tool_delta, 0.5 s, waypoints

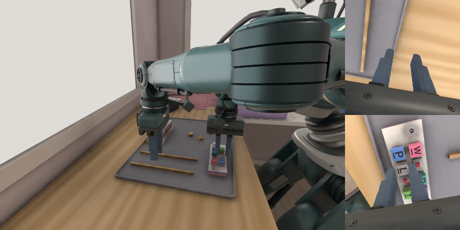R 166 330 567, 0 100 0, -97 0 22, 20. L -45 268 460, 0 100 0, -23 0 -97, 28. Base. Camera 390, 0 33 94, 100 0 0

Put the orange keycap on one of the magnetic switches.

R323533502500500448508 L500500500 B500500500
